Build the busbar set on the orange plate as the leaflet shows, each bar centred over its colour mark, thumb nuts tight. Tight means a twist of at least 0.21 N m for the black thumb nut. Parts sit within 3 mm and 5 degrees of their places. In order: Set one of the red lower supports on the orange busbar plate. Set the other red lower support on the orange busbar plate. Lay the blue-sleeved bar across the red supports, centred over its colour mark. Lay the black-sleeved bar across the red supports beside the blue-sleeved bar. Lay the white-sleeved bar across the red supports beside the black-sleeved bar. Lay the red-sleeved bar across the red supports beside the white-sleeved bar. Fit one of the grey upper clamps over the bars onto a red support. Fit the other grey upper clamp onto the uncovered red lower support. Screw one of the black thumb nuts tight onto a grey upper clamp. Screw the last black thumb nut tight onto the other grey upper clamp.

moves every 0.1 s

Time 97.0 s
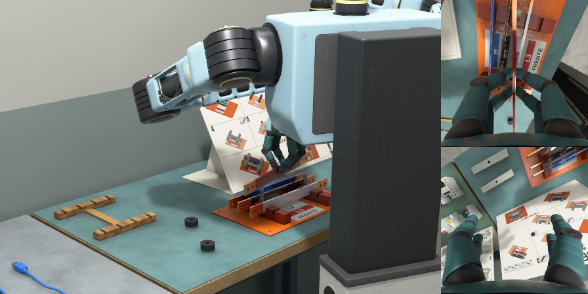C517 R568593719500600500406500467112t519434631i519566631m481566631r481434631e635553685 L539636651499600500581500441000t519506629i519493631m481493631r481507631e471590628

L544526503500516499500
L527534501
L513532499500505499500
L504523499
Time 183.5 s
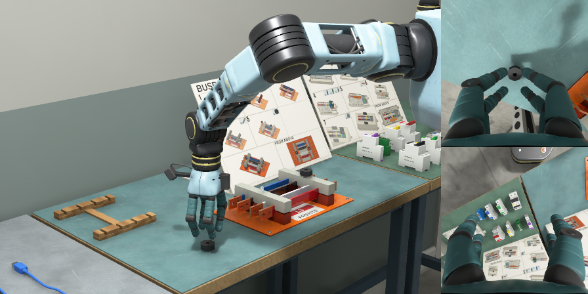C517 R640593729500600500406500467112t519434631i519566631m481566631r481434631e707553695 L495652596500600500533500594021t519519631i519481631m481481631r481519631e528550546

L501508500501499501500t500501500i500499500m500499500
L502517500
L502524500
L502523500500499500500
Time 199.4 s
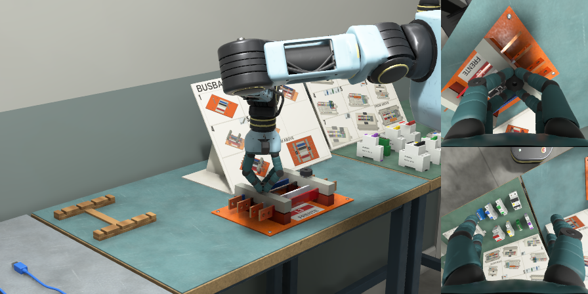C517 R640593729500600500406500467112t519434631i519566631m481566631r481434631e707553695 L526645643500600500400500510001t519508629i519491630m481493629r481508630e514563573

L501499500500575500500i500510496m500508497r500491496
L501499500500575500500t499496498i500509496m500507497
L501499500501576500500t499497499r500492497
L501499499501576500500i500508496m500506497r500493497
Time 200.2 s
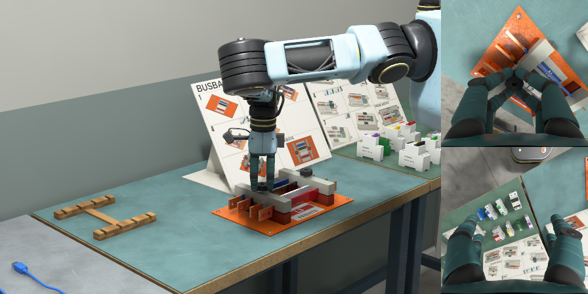C517 R640593729500600500406500467112t519434631i519566631m481566631r481434631e707553695 L526645643500600500518500598002t519508630i519490630m481492630r481508630e514563573

L501499500501576500500t499498499i500506497m500504498r500495498
L501499500501575500500i500506498
L501499500501575500500t500498500r500495498
L500499500500575500500
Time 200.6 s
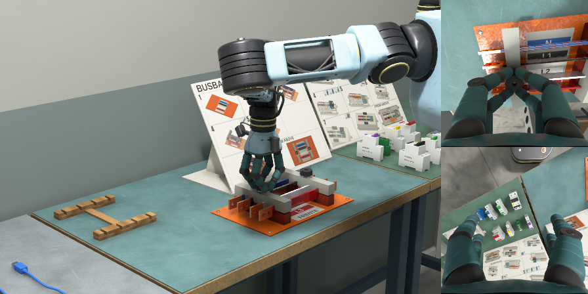C517 R640593729500600500406500466112t519434631i519566631m481566631r481434631e707553695 L526645643500600500585500553002t519508630i519490630m481492630r481508630e514563572

L501499500500576500500
L501499500500576500500t499498499m500504499r500496498
L501499500500576500500t499499500i500504499m500502500r500497499
L501499500500576500500t499500500i500503499m500501500r500498499
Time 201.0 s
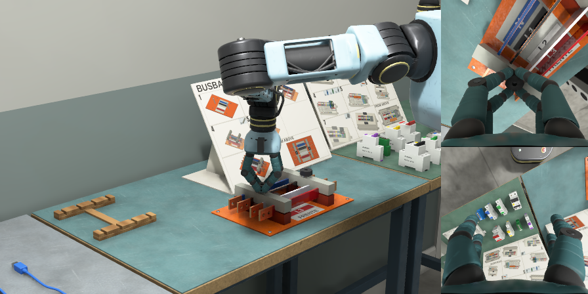C517 R640593729500600500406500466112t519434631i519566631m481566631r481434631e707553695 L526645643500600500596500473002t519508630i519490631m481492630r481509630e514563573

L501499500500576500500r500499499
L501499500500576500500t499500500i500502500r500499500
L501499500500576500500m500499500
L501499500500572500500r500499500
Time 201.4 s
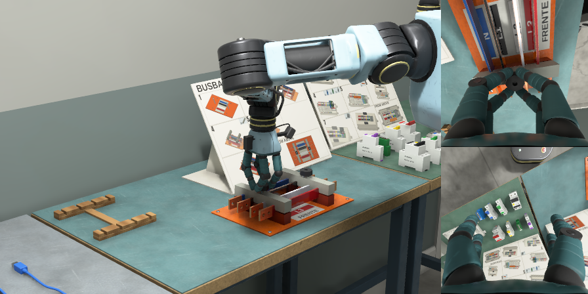C517 R640593729500600500406500466112t519434631i519566631m481566631r481434631e707553695 L526645643500600500554500416003t519509631i519490631m481492630r481510631e514563573

L501500499500552500500i500501499
L501500499500530500500
Lt499500500
hold
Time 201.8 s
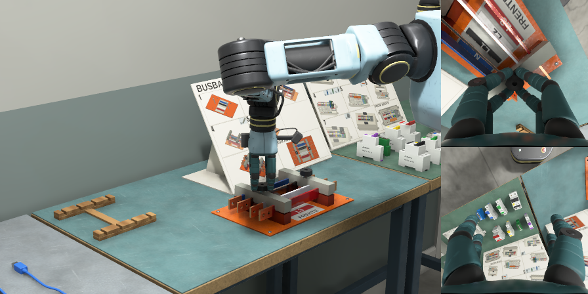C517 R640593729500600500406500467112t519434631i519566631m481566631r481434631e707553695 L526645643500600500501500400004t519509631i519490631m481491630r481510631e514563573

hold
L501499500i500501500
Lt500501500i500501500m500499501r500501500
Lt500504500i500497500m500495501r500504500
Lt500508500i500493500m500491501r500508500
Lt499508500i500492500m500490500r500508500
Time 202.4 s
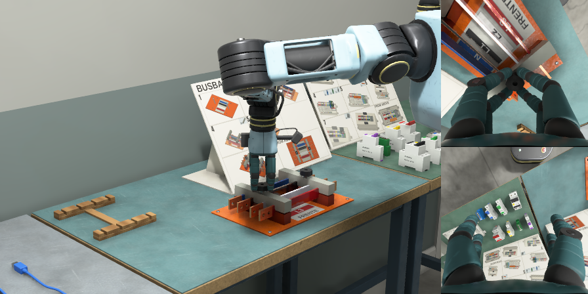C517 R640593729500600500406500467112t519434631i519566631m481566631r481434631e707553695 L526645643500600500500500400009t519513631i519488631m481488631r481512631e514563573

Lt499507500i500493500m500492500r500507500
Lm500496500
Lt500501500i500499500m500499500r500502500
hold
L501500499500497500500
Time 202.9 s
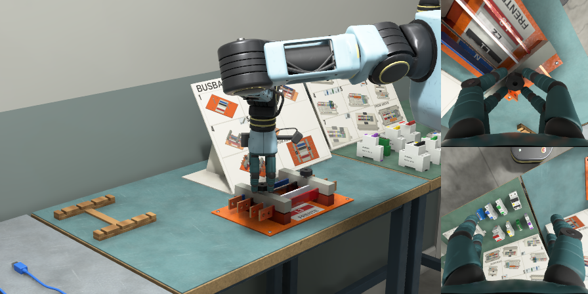C517 R640593729500600500406500466112t519434631i519566631m481566631r481434631e707553695 L526645643500600500500500400022t518519631i519481631m481481631r481519631e514563573

L501500499500492500500
L501500499500477500500
L501499499500457500500
L501499499500440500500
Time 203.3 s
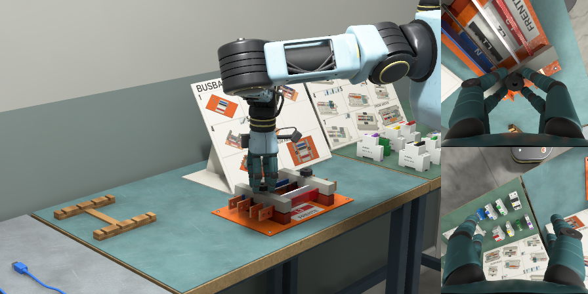C517 R640593729500600500406500467112t519434631i519566631m481566631r481434631e707553695 L526645643500600500514500401021t519519631i519482631m481481631r481519631e514563573

L501499499500430500500
L501499499500426500500
L501499499500425500500
L501499499500424500500r500499500
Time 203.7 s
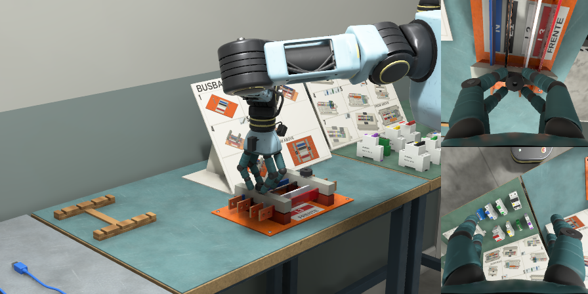C517 R640593729500600500406500466112t519434631i519566631m481566631r481434631e707553695 L526645643501600500583500445021t519519631i519482631m481481631r481519631e514563572

L501500499500424500500
L501500499500424501500
L501499499500425501500
L501499499500425501500
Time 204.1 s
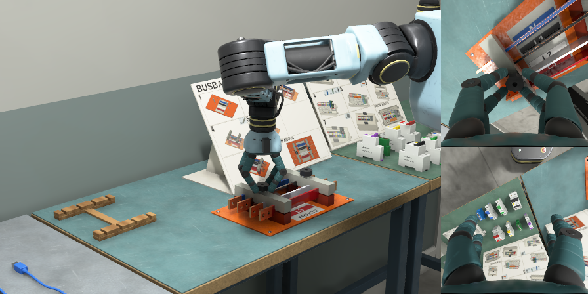C517 R640593729500600500406500467112t519434631i519566631m481566631r481434631e707553695 L526645643500600500597500525021t519519631i519482631m481481631r481518631e514563572

L501499499500425500500
L501499499500424500500
L501499500500424500500
L501499500500424500500
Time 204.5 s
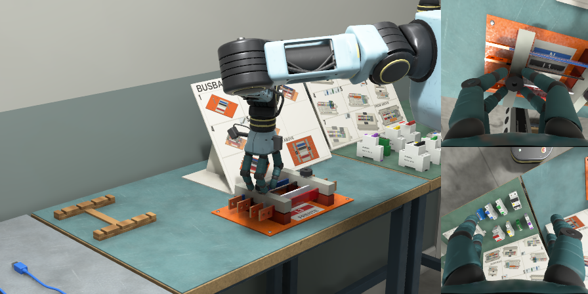C517 R640593729500600500406500467112t519434631i519566631m481566631r481434631e707553695 L526645643500600500547500588021t519519631i519482631m481481631r481518631e514562572

L501500500500424500500
L501500499500424500500
L501500499500425500500
L501499499500425500500
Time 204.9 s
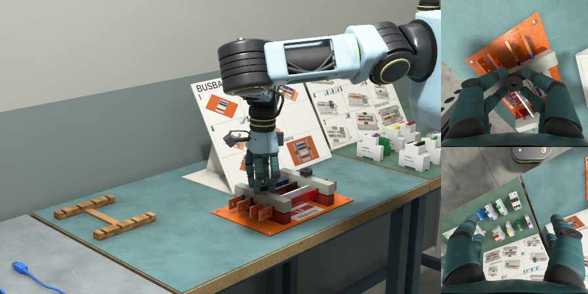C517 R640593729500600500406500467112t519434631i519566631m481566631r481434631e707553695 L526645643500600500467500594021t519519631i519482631m481481631r481518631e514563572

L501499499500425500500
L502499499499424500500
L502499499499424500500
L501499500499424500500
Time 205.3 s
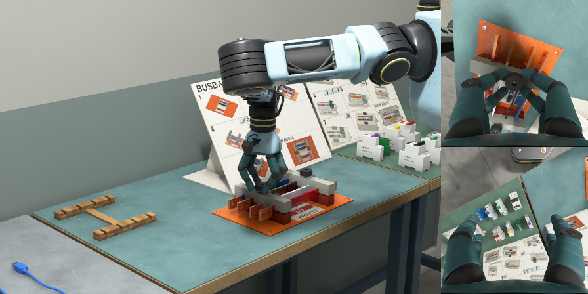C517 R640593729500600500406500467112t519434631i519566631m481566631r481434631e707553695 L526645643500600500408500539021t519519631i519482631m481481631r481518631e514563573

L501499500500424500500
L501500500500424500500
L501500499500424500500
L501500499500437500500
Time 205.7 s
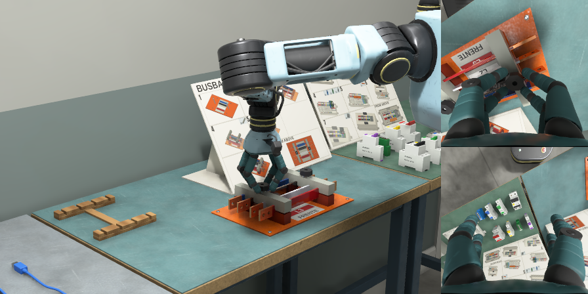C517 R640593729500600500406500467112t519434631i519566631m481566631r481434631e707553695 L526645643500600500405500468021t519519631i519482631m481481631r481518631e514563573

L501499499500459500500
hold
hold
hold
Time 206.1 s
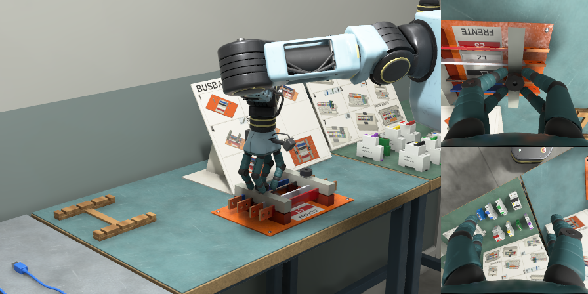C517 R640593729500600500406500467112t519434631i519566631m481566631r481434631e707553695 L526645643501600500429500429021t519519631i519482631m481481631r481518631e514563573

hold
Lt500496500i500505500m500504500r500495500
hold
Lt500496500i500505500m500504500
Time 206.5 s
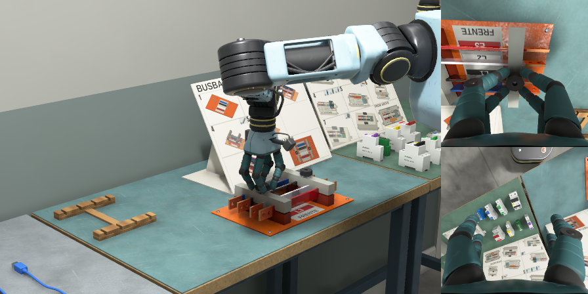C517 R640593729500600500406500466112t519434631i519566631m481566631r481434631e707553695 L526645643501600500429500429014t519516631i519485631m481484631r481515631e514563573

Lt500496500i500505500m500504500r500495500
Lt500501500m500504500
Lt500496499i500507498m500507498r500493498
Lt500486494i500520490m500520491r500480490
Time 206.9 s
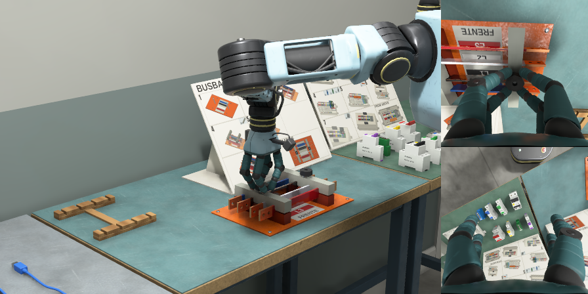C517 R640593729500600500406500467112t519434631i519566631m481566631r481434631e707553695 L526645643501600500429500429008t519514631i519489631m481489630r481511631e514563573

Lt500485494i500522489m500520490r500479489
L501499499500501501500t500486494i500521489m500519490r500479489
L501499499500505501500i500521489r500479489
L501499499500514500500i500520489r500480489
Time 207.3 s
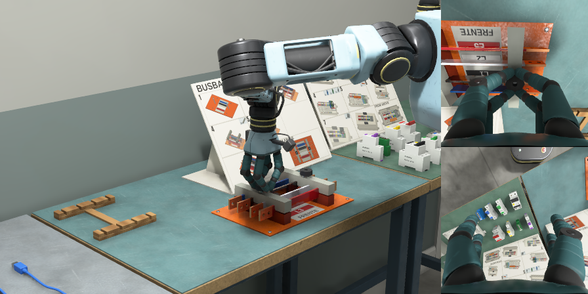C517 R640593729500600500406500466112t519434631i519566631m481566631r481434631e707553695 L526645643500600500428500431000t519507629i519493630m481494628r481507629e514563573

L501499499500533500500t499492496i500518491m500514493r500483491
L501499499500552500500t499493497i500515492m500512494r500485492
L501499499500566500500t499494498i500514494m500510496r500487494
L501499499500573500500i500515493m500511495r500486493
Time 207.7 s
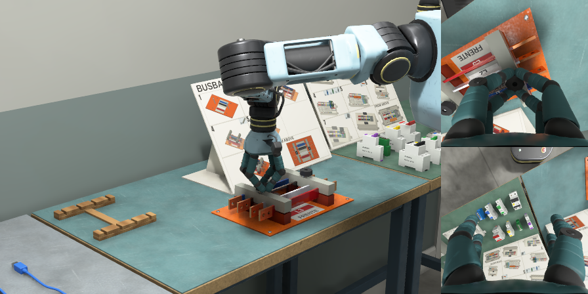C517 R640593729500600500406500467112t519434631i519566631m481566631r481434631e707553695 L526645643500600500405500469000t519508629i519492630m481494629r481507630e514563573

L500499499500575500500t499493497m500512494r500485493
L500499499500576500500m500513494
L500499500501575500500t499494498i500513494m500510495r500487494
L500499500501575500500t499495498i500512494m500509496r500489495
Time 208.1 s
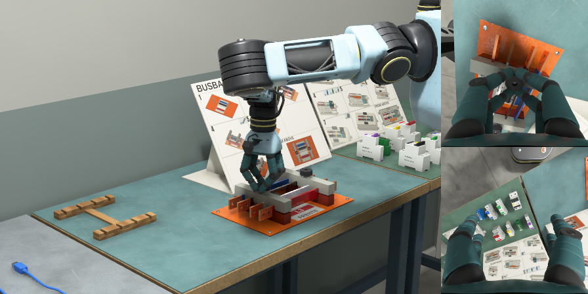C517 R640593729500600500406500467112t519434631i519566631m481566631r481434631e707553695 L526645643500600500418500557000t519508629i519492630m481493629r481507630e514563573

L500499500501576500500t499496499i500511496m500508497r500490496
L500499500500576500500t499497499i500509496m500507497r500492496
L500500500500576500500i500508497m500506498r500493497
L500500500500576500500t499498499i500507497m500505498r500494497
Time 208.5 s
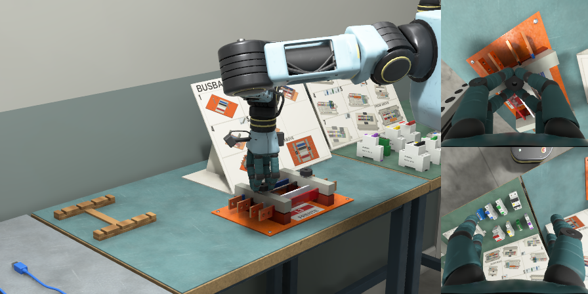C517 R640593729500600500406500467112t519434631i519566631m481566631r481434631e707553695 L526645643500600499487501599000t519508629i519491631m481492630r481508630e514563573

L501500500501576500500t499499500i500505498m500503499r500496498
L501500500501576500500t499500500i500504498m500502499
L501500500501576500500r500497499
L501500500501576500500i500503498m500501499r500498499
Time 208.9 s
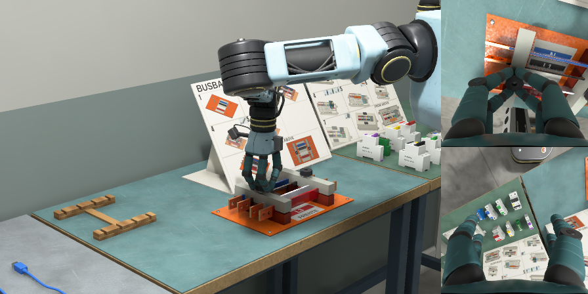C517 R640593729500600500406500466112t519434631i519566631m481566631r481434631e707553695 L526645643500600500565500576002t519508630i519490631m481492630r481508630e514563573

L501500500500575500500
L501499500500575500500i500505498m500503499r500496498
L501499500500576500500t500498499i500507497m500505498r500494497
L501499500500576500500t500497499i500509497m500507498r500492497
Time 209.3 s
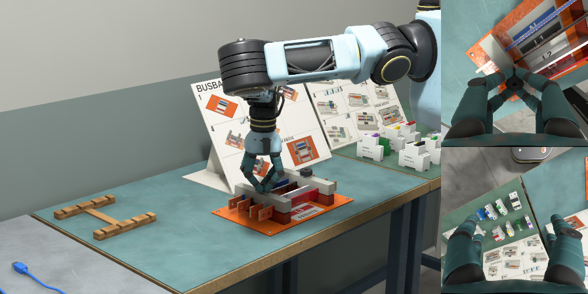C517 R640593729500600500406500466112t519434631i519566631m481566631r481434631e707553695 L526645643500600500600500504002t519508630i519491630m481492629r481508630e514563573

L501499500500576500500
L501499500500576500500
L501499500500576499500t499497499m500505498
L502499500500576499500t499498500i500506498m500503499r500494498
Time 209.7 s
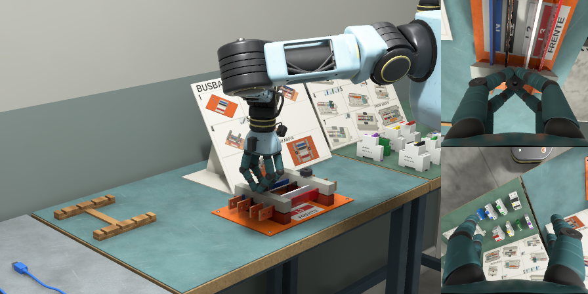C517 R640593729500600500406500467112t519434631i519566631m481566631r481434631e707553695 L526645643500600500570500429001t520508630i519491630m481493630r481509631e514563573

L502499500500575500500t499499500i500504498m500502499r500496498
L502499499500572500500i500503499m500501500r500497499
L501500499500553500500t499500500i500502499m500501500r500498499
Li500502499m500499500
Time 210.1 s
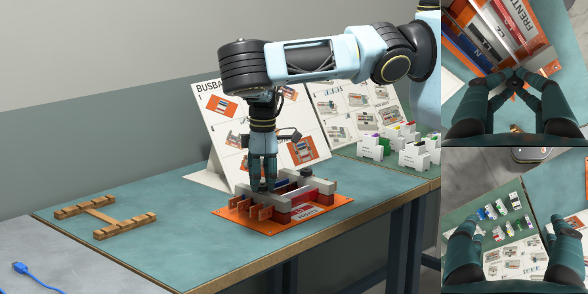C517 R640593729500600500406500467112t519434631i519566631m481566631r481434631e707553695 L526645643500600500511500401002t519509630i519491631m481492630r481509631e514563573

L501500499500512500500i500501499r500499499
Lt499501500m500499500
Li500501500r500499500
hold
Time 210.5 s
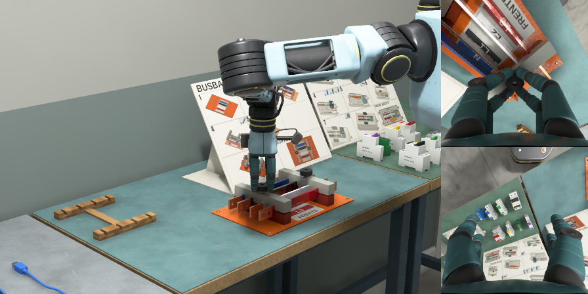C517 R640593729500600500406500467112t519434631i519566631m481566631r481434631e707553695 L526645643500600500500500400003t519509630i519490631m481492630r481510631e514563573

Lm500498501r500499500
Lt499504501i500497500m500495501r500504500
Lt499508501i500493500m500491501r500508500
Lt499509501i500491500m500490501r500509500
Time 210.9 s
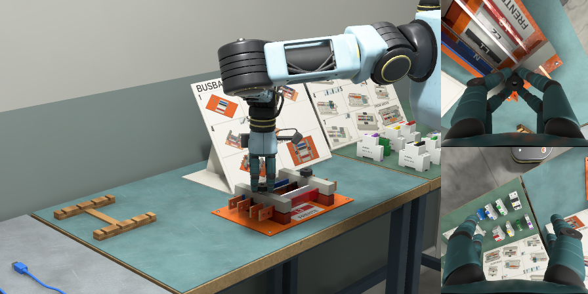C517 R640593729500600500406500467112t519434631i519566631m481566631r481434631e707553695 L526645643500600500500500400011t519514631i519487631m481487631r481514631e514563573

L501499500t500508500i500492500m500491500r500508500
Lt500504500m500495500r500504500
Lt500501500i500498500m500498500
hold
L501499499500497500500t500499500
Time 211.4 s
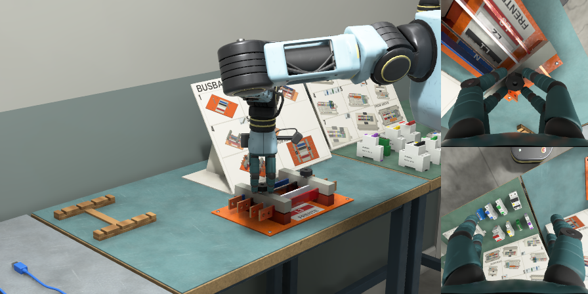C517 R640593729500600500406500466112t519434631i519566631m481566631r481434631e707553695 L526645643500600500500500400022t518519631i519481631m481481631r481519631e514563573

L501500499500492500500
L501500499500477500500m500501500
L501500499500457500500
L501499499500440500500
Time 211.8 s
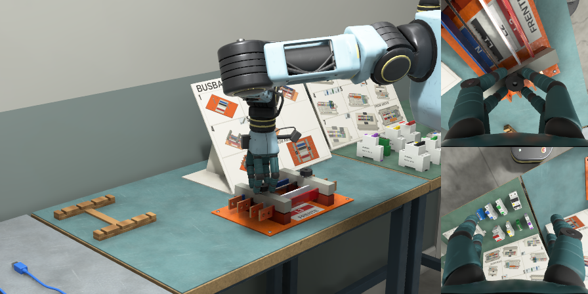C517 R640593729500600500406500467112t519434631i519566631m481566631r481434631e707553695 L526645643501600500529500404022t518519631i519481631m481481631r481519631e514563573

L501499499500430500500
L501499499500426501500
L501499499500425501500
L501499499500424501500
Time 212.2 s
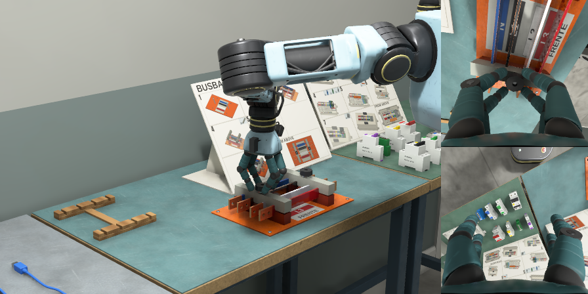C517 R640593729500600500406500467112t519434631i519566631m481566631r481434631e707553695 L526645643500600500589500454022t518519631i519481631m481482631r481519631e514563573

L501499499500424500500
L501499499500424500500
L501500499500425500500
L501500499500425500500
